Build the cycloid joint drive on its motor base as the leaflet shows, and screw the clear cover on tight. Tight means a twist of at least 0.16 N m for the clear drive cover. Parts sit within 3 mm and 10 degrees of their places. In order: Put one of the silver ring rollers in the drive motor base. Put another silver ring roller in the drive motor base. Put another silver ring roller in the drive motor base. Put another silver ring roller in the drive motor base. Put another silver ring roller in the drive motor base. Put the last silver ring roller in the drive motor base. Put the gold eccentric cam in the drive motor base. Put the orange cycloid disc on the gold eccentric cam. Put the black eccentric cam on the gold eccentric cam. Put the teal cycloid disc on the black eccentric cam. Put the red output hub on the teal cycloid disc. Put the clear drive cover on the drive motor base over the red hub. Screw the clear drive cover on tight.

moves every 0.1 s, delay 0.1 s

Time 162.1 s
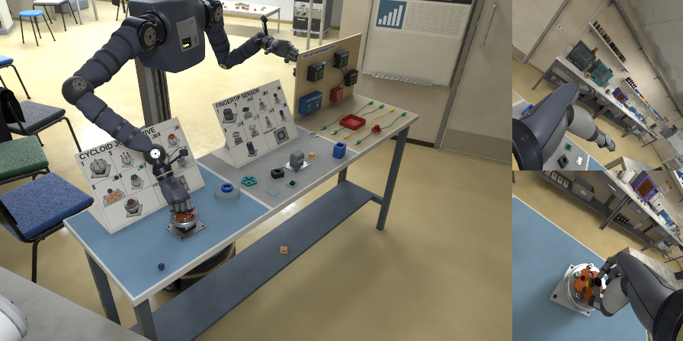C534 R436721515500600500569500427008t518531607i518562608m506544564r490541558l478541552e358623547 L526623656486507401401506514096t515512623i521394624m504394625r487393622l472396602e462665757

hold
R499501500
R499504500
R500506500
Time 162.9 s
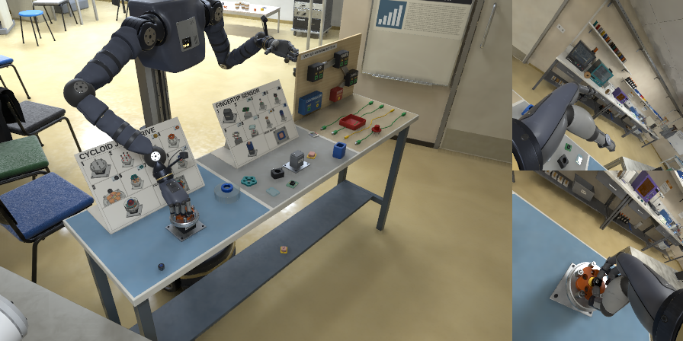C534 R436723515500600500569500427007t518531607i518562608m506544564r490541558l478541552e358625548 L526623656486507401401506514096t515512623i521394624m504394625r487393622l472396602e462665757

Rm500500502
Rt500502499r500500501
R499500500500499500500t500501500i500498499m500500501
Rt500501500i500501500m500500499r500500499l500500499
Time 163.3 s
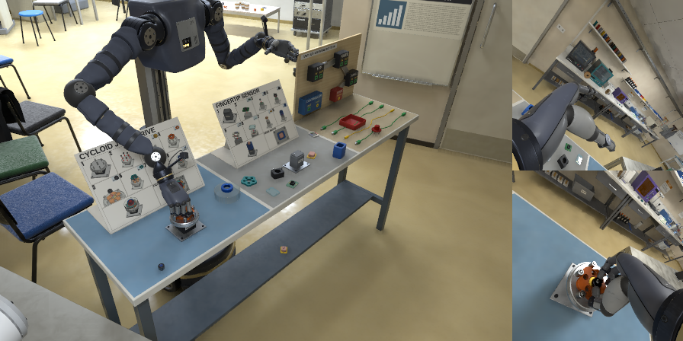C534 R436723515500600500569500428008t518530607i518561608m506544566r490542559l479541553e358625548 L526623656486507401401506514096t515512623i521394624m504394625r487393622l472396602e462665757

Rt500498500i500502500
Rt500496501i500503500
Rt499495500i499503500m500500499
Rt499494501i499507500m500500502r500500502l500499502
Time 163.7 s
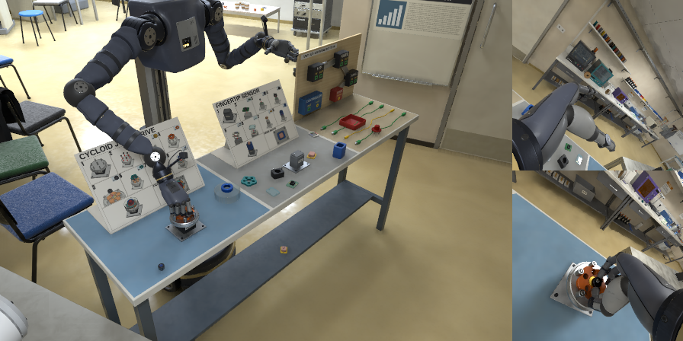C534 R436723515500600500569500428012t518527607i518564608m507544565r490542558l479541552e358624548 L526623656486507401401506514096t515512623i521394624m504394625r487393622l472396602e462665757

Ri499507500m500499505r500499505
Rt499496499i499506500m500499507r500499504l501497503
Ri500502500m500500506r500500503l501498503
Ri500499500m500500504r500500502
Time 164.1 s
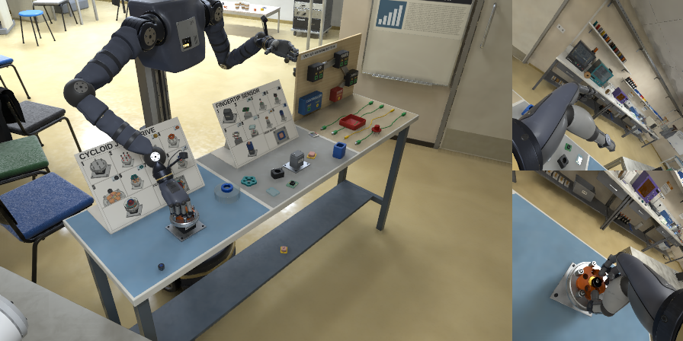C534 R436723515500600500569500428020t517522607i517571608m507543571r490541562l479539555e358624548 L526623656486507401401506514096t515512623i521394624m504394625r487393622l472396602e462665757

R500497500r500500502l500500502
R501492501r500500502
R503486503500498500500t500501500m500500501r500500502l500500502
R505482506500496500500t500503500
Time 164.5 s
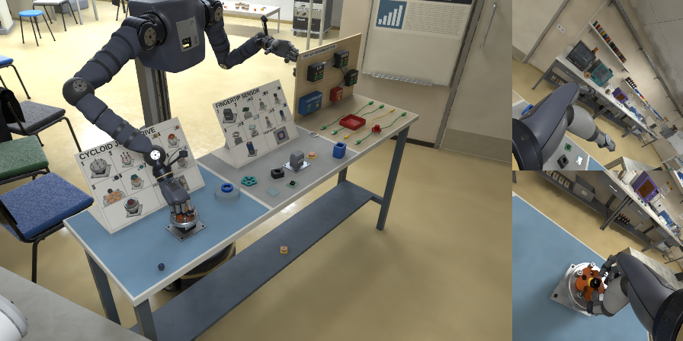C534 R436721515500600500569500428020t517521606i517570608m506543574r490541564l479538558e358623548 L526623656486507401401506514096t515512623i521394624m504394625r487393622l472396602e462665757

R511482514500490500500r500499501
R521486526500481500500r500499501l500501501
R529493535500474500500t500498500i500503500
R533501541499470500500
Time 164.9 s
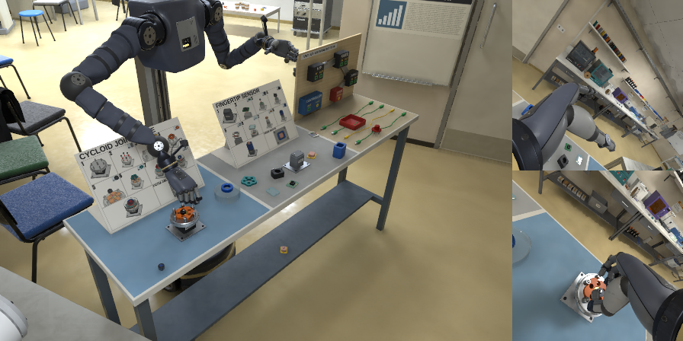C534 R443714524500600500583500445018t517524606i517570608m506543574r490540566l479539559e358618546 L526623656486507401401506514096t515512623i521394624m504394625r487393622l472396602e462665757

R534503542499468500500t499492501i499508500
R533500539499469500500t498489506i498511505
R532500538499471500500t499493502i499507502
R532504539498473500500t499492509i499510513e528511495
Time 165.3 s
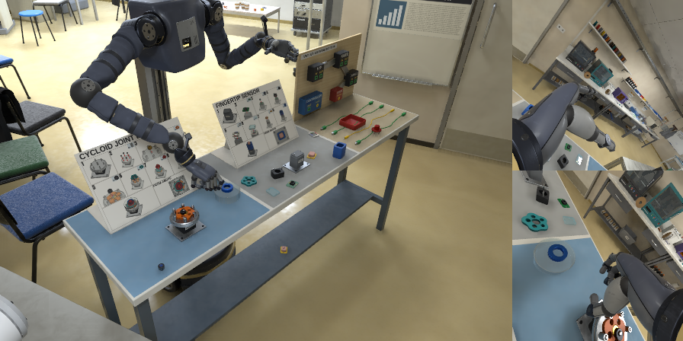C534 R458714542500600498599500488032t515515610i515580611m506543574r490540566l478539560e365622544 L526623656486507401401506514096t515512623i521394624m504394625r487393622l472396602e462665757

R533507540498474500500t500494508e531515497
R534510541498475500500t500489513i500510512
R534510543499474500500t500495507i500502504
R535505543500472500500t500488506i500509503
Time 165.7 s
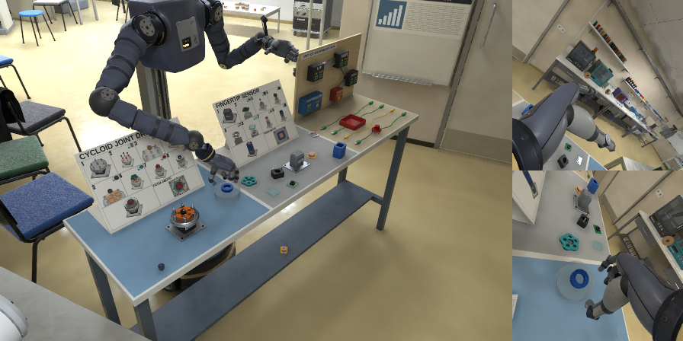C534 R472718560501600496596500528048t515505621i515591624m506543574r490540566l478539560e379629543 L526623656486507401401506514096t515512623i521394624m504394625r487393622l472396602e462665757

R535500543501471500500t501496502i500504501
R533498542502472501500t502490501i500511500
R529500537502474501500t500490498i501509498
R524505531502478501500
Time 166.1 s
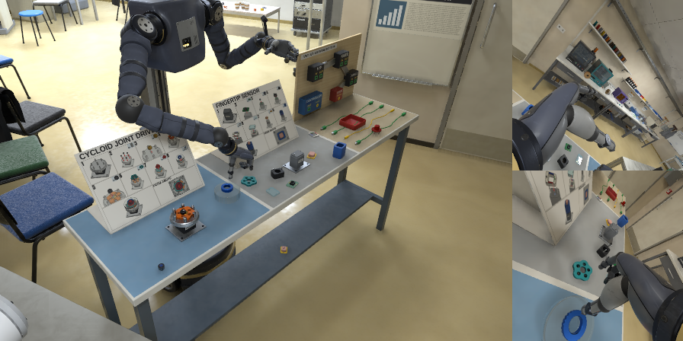C534 R487719579501600498576500565061t516495625i515600625m506543574r490540566l478539560e398636545 L526623656486507401401506514096t515512623i521394624m504394625r487393622l472396602e462665757

R517510523502485501500
R509514514501491501500i500501500
R503512506500496500500
R500506502
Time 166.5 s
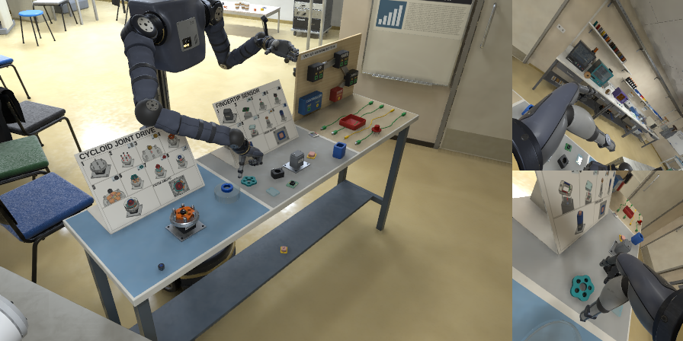C534 R494723588500600500561500579072t515488623i516606624m506543574r490540566l478539560e411642551 L526623656486507401401505514096t515512623i521394624m504394625r487393622l472396602e462665757

hold
hold
hold
hold
hold
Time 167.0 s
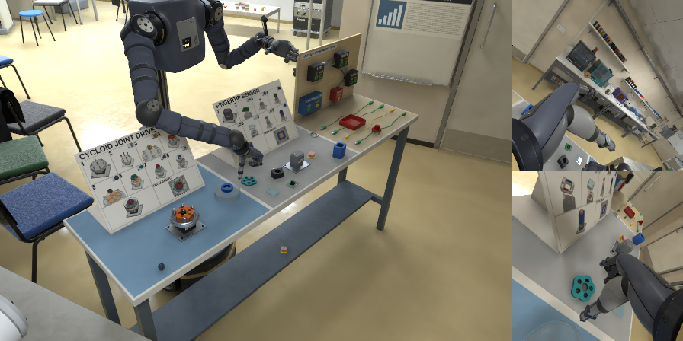C534 R494724588500600500561500579072t515488623i515606624m506543574r490540566l478539560e411643552 L526623656486507401401506514096t515512623i521394624m504394625r487393622l472396602e462665757

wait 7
R501506501t500508501i500496501
R501513503t500512501i500491501
R501517503t500514501i500488501
R501517502t499506500i499493500
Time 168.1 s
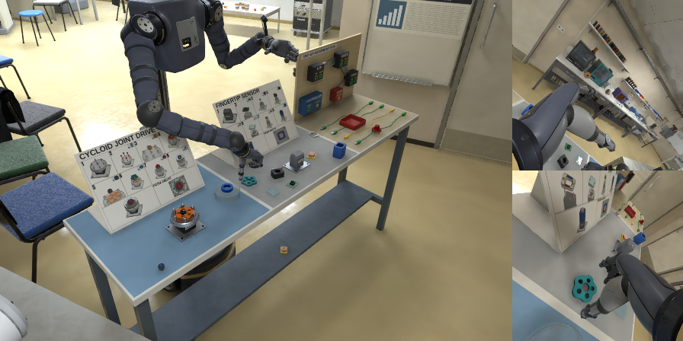C534 R494727588500600500561500579062t515495624i516601625m506543574r490540566l478539560e412644553 L526623656486507401401506514096t515512623i521394624m504394625r487393622l472396602e462665758

R500517502t499504500i499494500
R500515501t500509500i500491501m500500499r500500499e505505505
R500511500t500502500i500497500m499500500r500501500
R500507499r500501500
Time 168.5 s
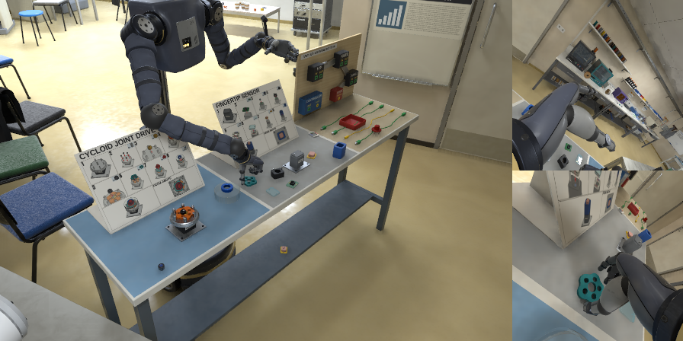C534 R494734589500600500561500579048t515504624i515590625m506543574r490540566l478539560e414648557 L526623656486507401401506514096t515512623i521394624m504394625r487393622l472396602e462665757

R500504500r500500501
Ri500501500
Rm501500500
Rt500499500
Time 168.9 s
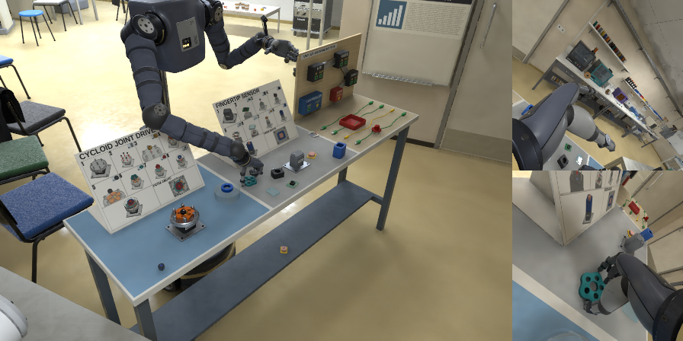C534 R494736589500600500561500579047t515505624i515590625m506543574r490540567l478539560e414649557 L526623656486507401401506514096t515512623i521394624m504394625r487393622l472396602e462665757

Rt500504500i500495500
Rt500511500i500488500r500500499
Rt500505500i500495500m500500499
Rt500506500i500495500m500500497r500500497l501500497
Rt501506500i501495500r500500497
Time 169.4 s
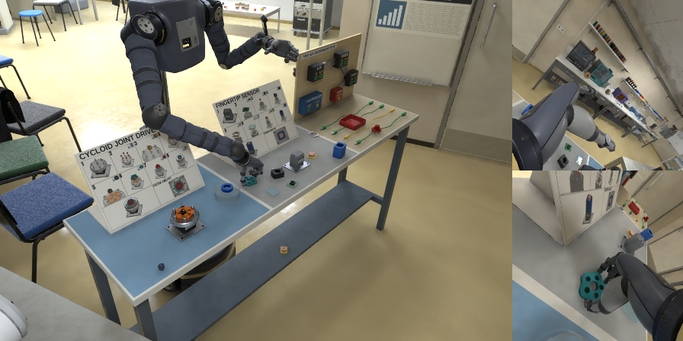C534 R494736589500600500561500579040t515509624i515584625m507543574r490540566l478539560e414649557 L526623656486507401401506514096t515512623i521394624m504394625r487393622l472396602e462665757

Rt500506500m500500497r500500497
Rm500500497r500500497l500500498
R500500500
R499496499500501500500
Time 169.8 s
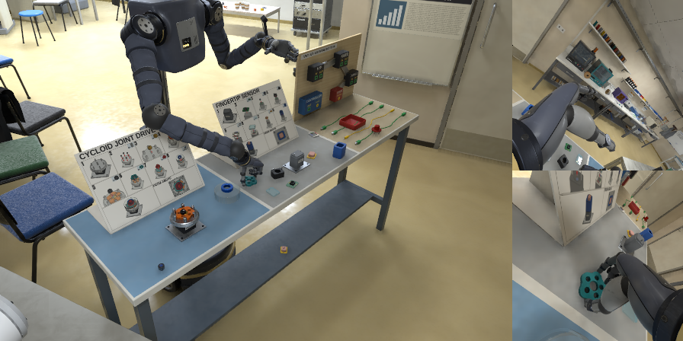C534 R494736589500600500561500579040t515509624i515584625m507543569r490540562l479539556e414649557 L526623656486507401401506514096t515512623i521394624m504394625r487393622l472396602e462665757

R499489498500502500500m500500498r500501498l500501499
R498481495501504500500
R494476490501507501500
R489472480501515501500
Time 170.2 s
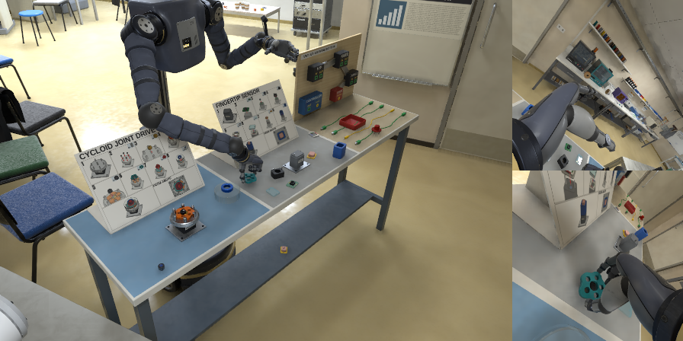C534 R493730587500600501565500576039t515510624i515584625m507543567r490541560l479540555e412646555 L526623656486507401401506514096t515512623i521394624m504394625r487393622l472396602e462665757

R484468471501523501500
R480469463501529501500
R477472459502532501500
R474475457502534501500
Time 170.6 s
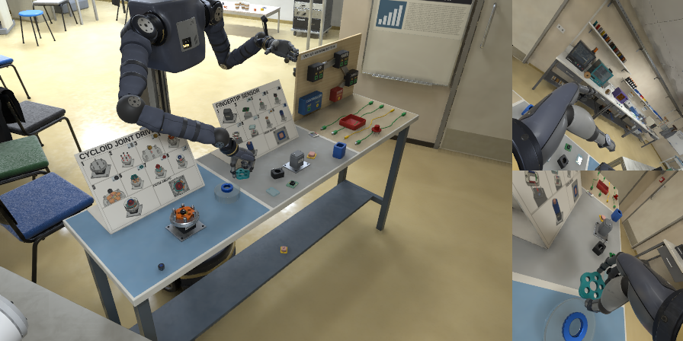C534 R485716571499600502591500542039t515510624i515584625m507543567r490541560l479540555e394634544 L526623656486507401401506514096t515512623i521394624m504394625r487393622l472396602e462665757

R473476457502534501500
R472478458502534501500
R470480457502535500500
R466483458501535500500t502505500
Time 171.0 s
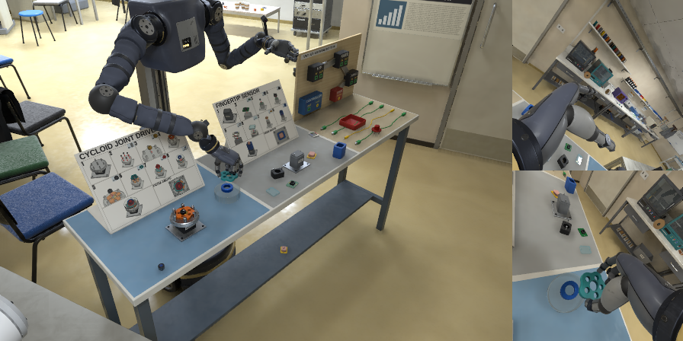C534 R474707554500600505600500498039t515510624i515584625m507543567r490541560l479540555e380626542 L526623656486507401401506514096t515512623i521394624m504394625r487393622l472396602e462665757

R463487460501534500500
R463493464501534500500
R465500469501534500500
R469507476500534501500
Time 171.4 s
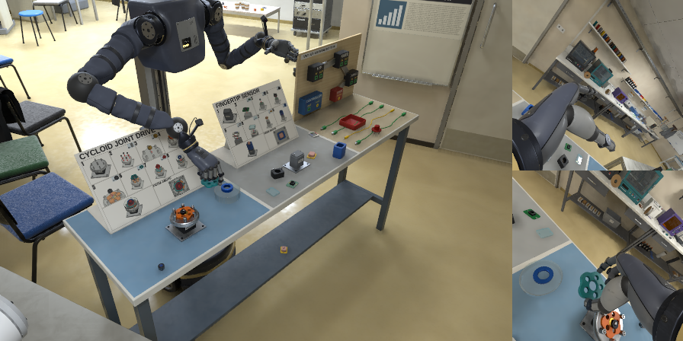C534 R458702537503600506585500448039t516509624i515584625m507543567r490541560l479540555e365617542 L526623656486507401401506514096t515512623i521394624m504394625r487393622l472396602e462665757

R473510481499535501500
R477508482499535501500e500504501
R479506481499535502500
R481504480499535503500
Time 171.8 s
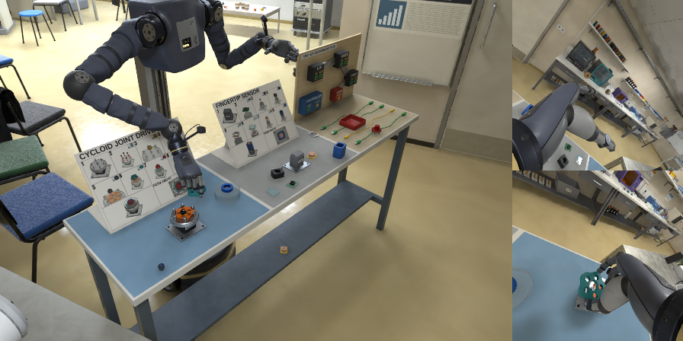C534 R447705527505600502548500412039t516509624i515584625m507543567r490541560l479540555e362616543 L526623656486507401401506514096t515512623i521394624m504394625r487393622l472396602e462665757

R482504481500534503500
R483508481500533503500t499505500
R485513482500531503500
R490517488501522502500
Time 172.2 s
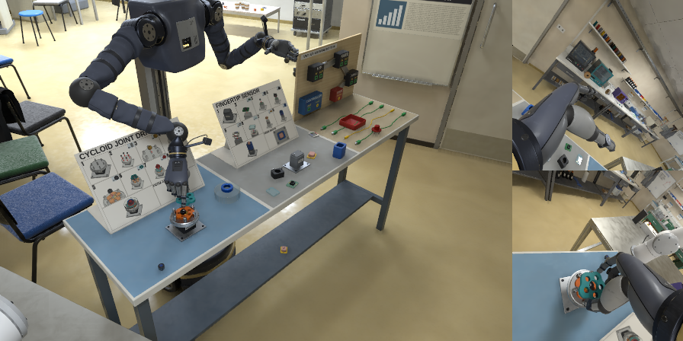C534 R438708517501600500493500400039t516510624i515584625m507543567r490541560l479540555e366624545 L526623656486507401401506514096t515512623i521394624m504394625r487393622l472396602e462665757

R495518494501511502500
R498511498500504501500
hold
hold
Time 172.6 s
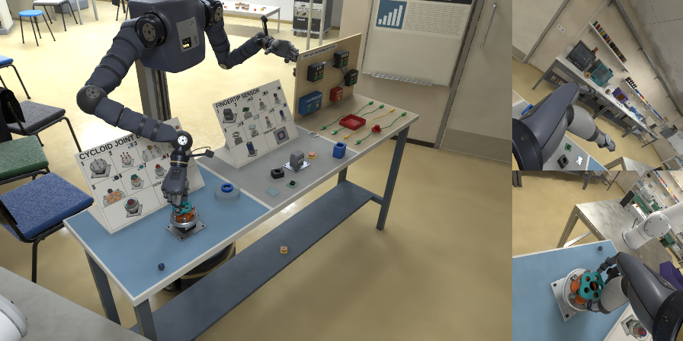C534 R436713516500600500482500402039t515510624i515584625m507543567r490541560l479540555e368629546 L526623656486507401401506514096t515512623i521394624m504394625r487393622l472396602e462665757

R500500501
hold
R500502499
R501504498
R501505499
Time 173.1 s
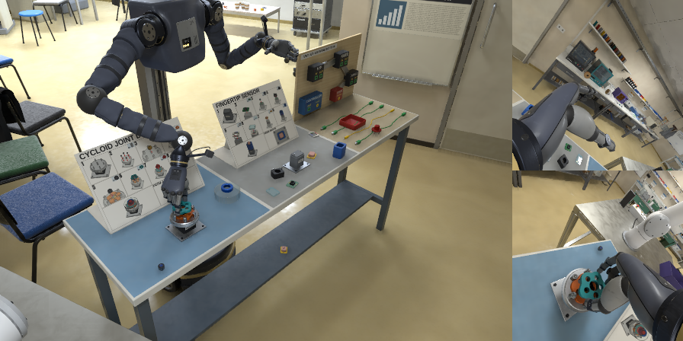C534 R436714516500600500483500402039t515510624i515584625m507543567r490541560l479540555e368629546 L526623656486507401401506514096t515512623i521394624m504394625r487393622l472396602e462665757

R500504499
R500504500
R500505500
R500505500
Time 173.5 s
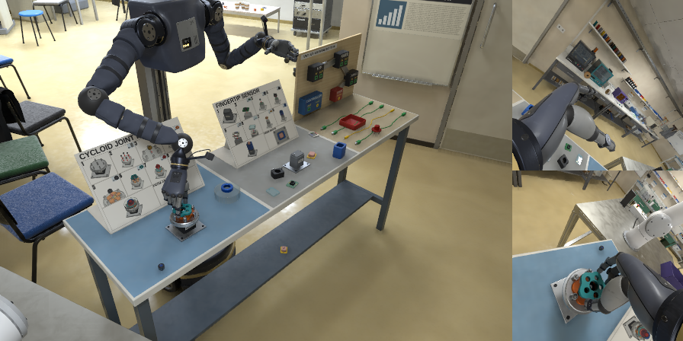C534 R437716515500600500483500401039t515510624i515584625m507543567r490541560l479540555e369630546 L526623656486507401401506514096t515512623i521394624m504394625r487393622l472396602e462665757

R500505500
R500505500
R500504500
R500503501
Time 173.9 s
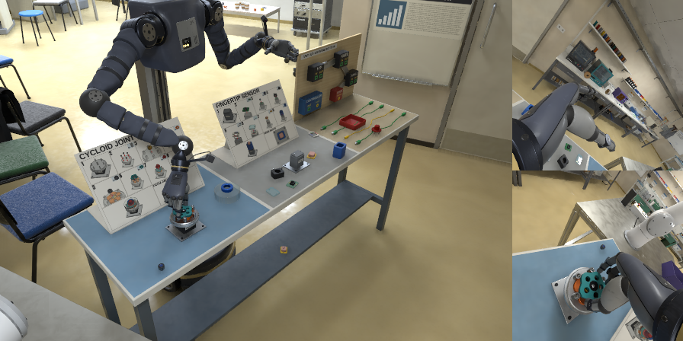C534 R437718515500600500483500401039t515510624i515584625m507543567r490541560l479540555e370632547 L526623656486507401401506514096t515512623i521394624m504394625r487393622l472396602e462665757

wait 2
R500501500
Rt501504500i500496500
Rt500501500i500499500
Rt500499500i500501500
Rt500498500i500502500
Rt500496500i500503500
Rt500495500i500504500
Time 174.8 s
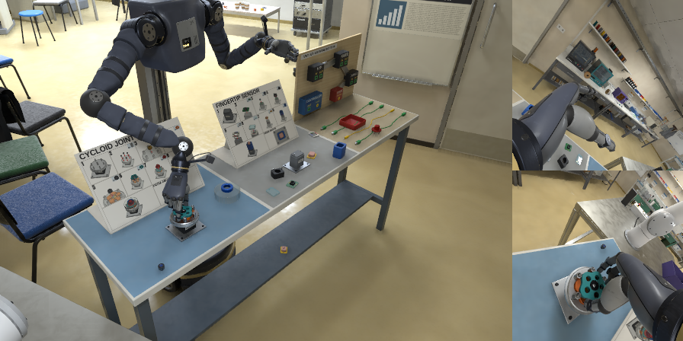C534 R437719515500600500483500401041t515508624i515586625m507543567r490541560l479540555e370632547 L526623656486507401401506514096t515512623i521394624m504394625r487393622l472396602e462665757

Rt500494500i500504500m500500503r500500502l500500502
Rt499495500m500500505
R500499500t499496500m500500505
R500495500t500499500m500500504r500500502l500500502
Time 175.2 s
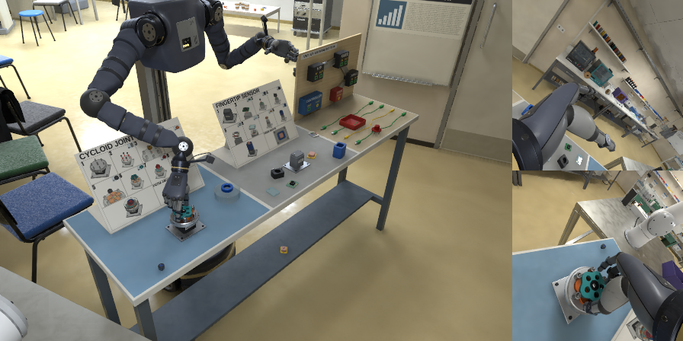C534 R437719515500600501483500401050t515502625i515590625m507543572r490541562l478540556e370632547 L526623656486507401401506514096t515512623i521394624m504394625r487393622l472396602e462665757

R500491500t500504500i500495500r500499504l501499503
R500488500
R500486500t500508500i500491500
R500485500t500511500i500488500
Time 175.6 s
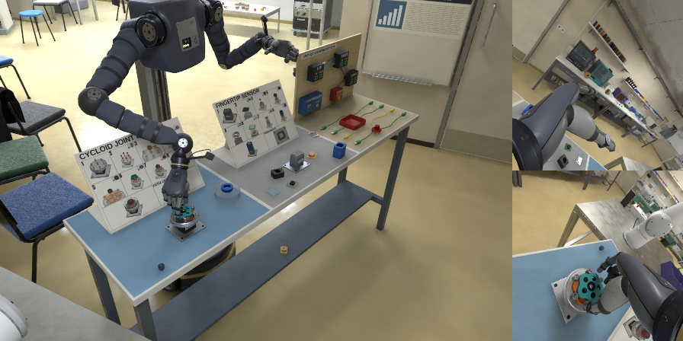C534 R437714515500600500483500401043t515506625i515584625m507543574r490540566l479539559e368629546 L526623656486507401401506514096t515512623i521394624m504394625r487393622l472396602e462665757

R500486500t500511500i500495500
R500492500t500509500i500495500
Rt500502500i500495500
R500500500t501516497i502479496m500500498r500501498l500500498
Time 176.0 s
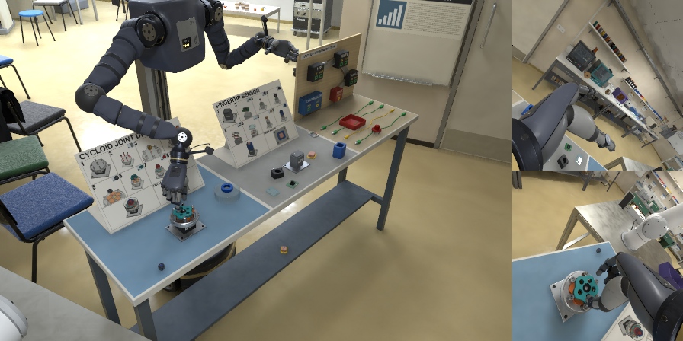C534 R437710515500600500483500401028t515517625i515577625m507543574r490540566l479539559e368627545 L526623656486507401401506514096t515512623i521394624m504394625r487393622l472396602e462665757

Rt500500499i500499500m500500501r499500500l500500501
Rt500499500l500500501
Rt500494501l500500501 B500500504
Rt500498501r500500501 B500500511
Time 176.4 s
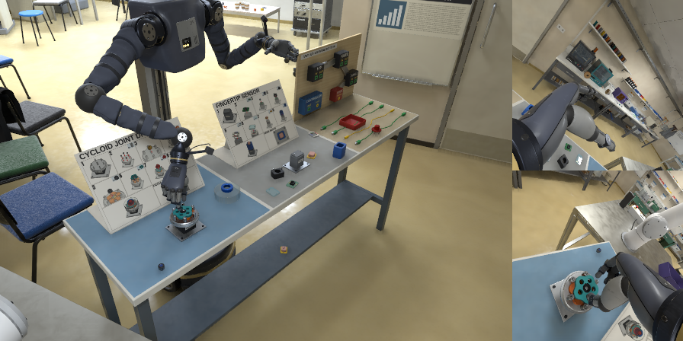C534 R437710515500600500483500401024t515519624i515573625m507543574r490540566l479539560e368627545 L526623656486507401401506514096t515512623i521394624m504394625r487393622l472396602e462665757

B500500520
B500500528
R501499501 L501500502 B500500536
B500500543
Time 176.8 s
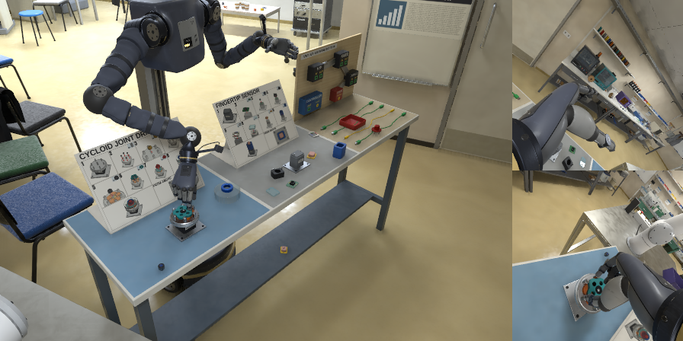C534 R447710517500600500490500401025t515519625i515575625m507543575r490540566l479539560e375627543 L527623664493507400400506507096t515512623i521394624m504394625r487393622l472396602e458665760

R501500501 B500500549
R501500501 B500500555
B500500561
B500500566
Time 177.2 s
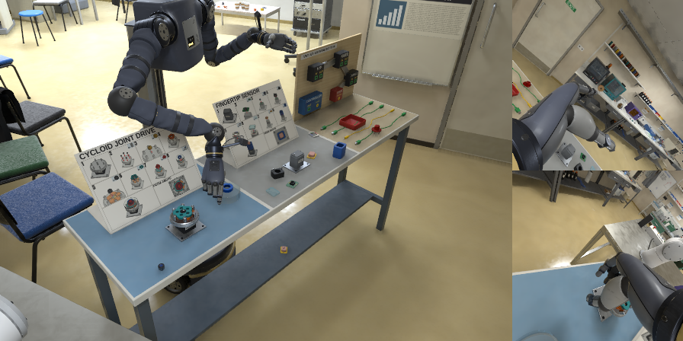C534 R476710528500600500508500400025t515519625i515575625m507543575r490540566l479539560e401627540 L527623687511507401401506489096t515512623i521394624m504394625r487393622l472396602e440665769

L500500501 B500500570
B500500574
R500500501 L499500501 B500500577
B499500579
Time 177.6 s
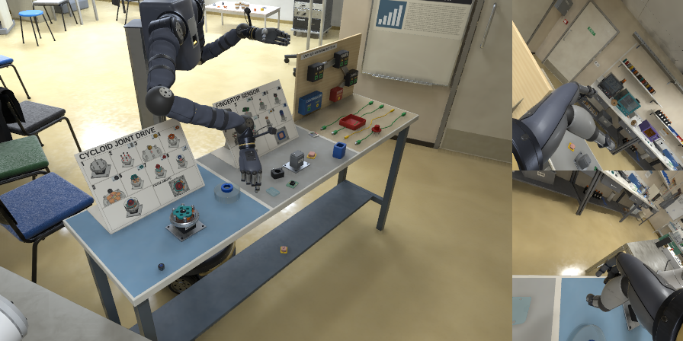C534 R503710545500600500527500404025t515519625i515575625m507543575r490540566l479539560e424627541 L522623711531507405405506470096t515512623i521394624m504394625r487393622l472396602e424665774

B499500581
B500500582
B500500582
R501500500 B500500580
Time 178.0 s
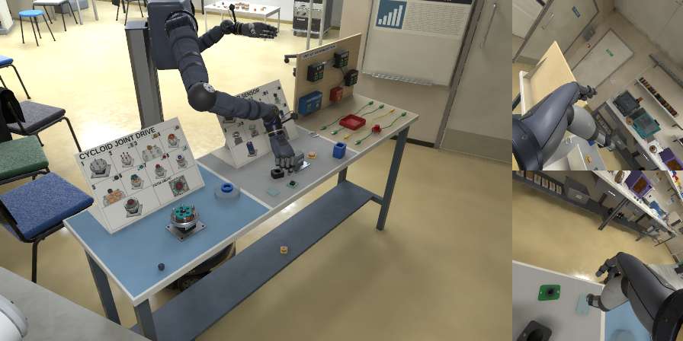C534 R532710573500600500550500414025t515519625i515575625m507543575r490540566l479539560e456628550 L509623739553507416415506447096t515512623i521394624m504394625r487393622l472396602e398665776

B500500579
B500500577
B500500573
B500500569
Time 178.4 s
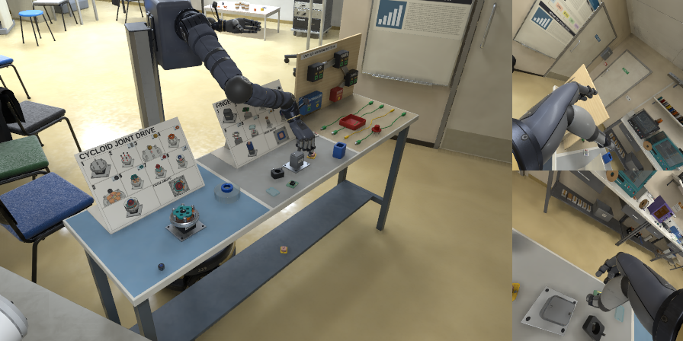C534 R553710607499600500569500428025t515519625i515575625m507543575r490540566l479539560e485628566 L491623762572507431430506428096t515512623i521394624m504394625r487393622l472396602e374665771

B500500564
B500500559
R499500499 B499500553
B499500546
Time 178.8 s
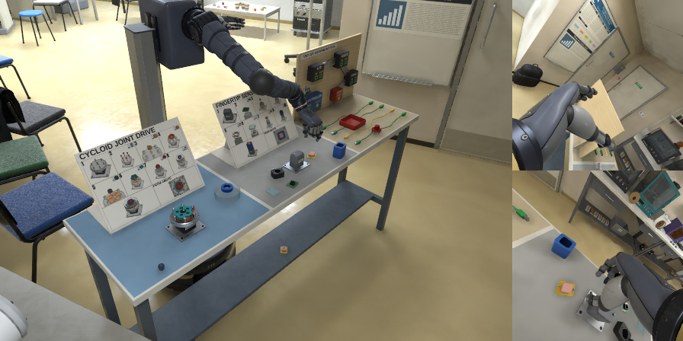C534 R564710640499600500583500444025t515519625i515575625m507543575r490540566l479539560e508628588 L471623778585507447447505415096t515512623i521394624m504394625r487393622l472396602e352665761

L500500499 B500500539
R500500499 B500500532
B500500525
R500500499 B500500517
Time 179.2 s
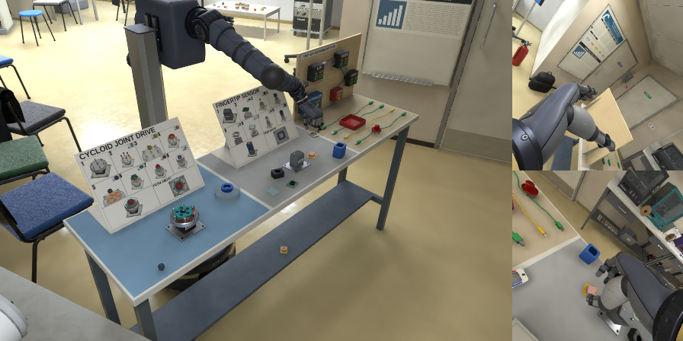C534 R566710655500600500588500452025t515519625i515575625m507543575r490540566l479539560e515627597 L461623784589507456455506411096t515512623i521394624m504394625r487393622l472396602e345665756

R500500498 L501499499 B500500509
L501499499 B503500502
B511500500
B522500501
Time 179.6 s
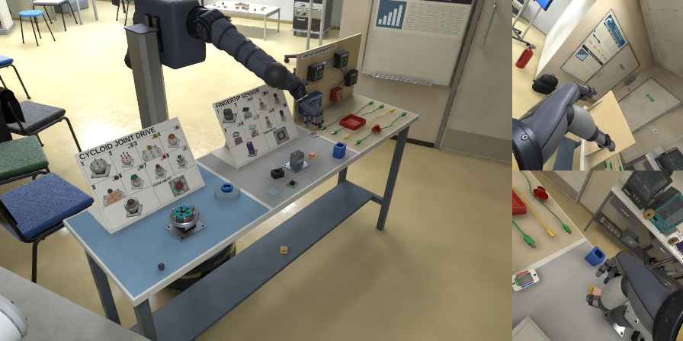C534 R567710658500600500589500455025t515519625i515575625m507543575r490540566l479539560e518627601 L458623785590507458458506410096t515512623i521394624m504394625r487393622l472396602e343665754

B534500502
B544500502
B552500503
B559500505
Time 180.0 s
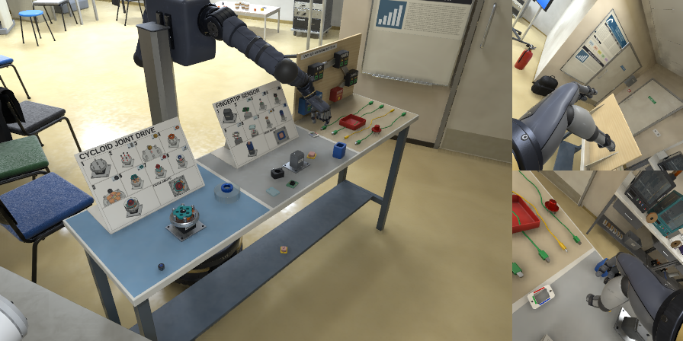C534 R581710674500600500590500456025t515519625i515575625m507543575r490540566l479539560e533627617 L472623800591507459459506409096t515512623i521394624m504394625r487393622l472396602e356665767

B562501505
B563501505
B563500504
B560500503
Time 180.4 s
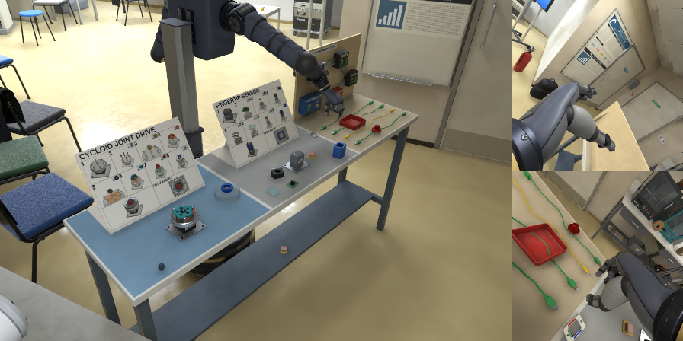C534 R599710694500600500590500457025t515519625i515575625m507543575r490540566l479539560e549627633 L487623818592507460460506409096t515512623i521394624m504394625r487393622l472396602e370665781

B554500505
R499499499 B546500505
B537500503
B526500502
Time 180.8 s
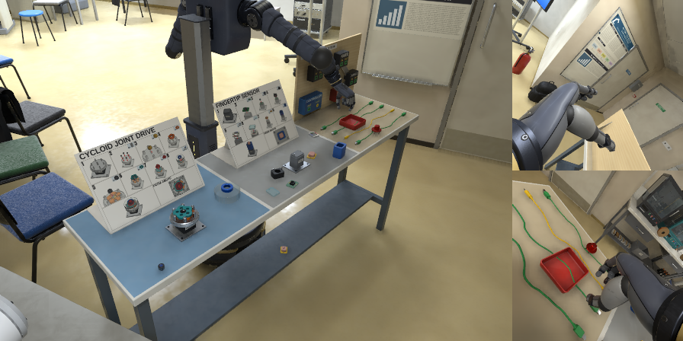C534 R615710713499600500591501458025t515519625i515575625m507543575r490540566l479539560e566627652 L502624836592507461461505408096t515512623i521394624m504394625r487393622l472396602e386665798

B515500502
hold
hold
hold
